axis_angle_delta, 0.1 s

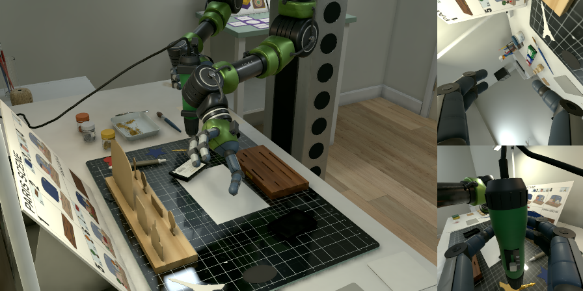R 354 159 202, 57 82 0, 82 -57 0, 41, tips 0 -30 145, 12 30 146, -12 28 145. L 474 548 174, 50 85 -15, -61 22 -76, 75, tips 0 47 146, 12 -46 147, -12 -45 147. Base. Camera 817 1213 634, -40 -78 -47, -89 46 0

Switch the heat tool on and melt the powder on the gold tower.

right position: -0.2 0.1 0.1; rotation: -0.27 -0.90 0.35 0.1; gripper: 2.7; thumb: 0.0 2.8 -0.9; index: 0.0 -2.4 -0.7; middle: 0.0 -2.5 -0.9
left position: 0.0 0.0 0.0; gripper: 7.6; index: 0.0 0.0 0.0; middle: 0.0 0.0 0.0
base: 0.0 0.0 0.0
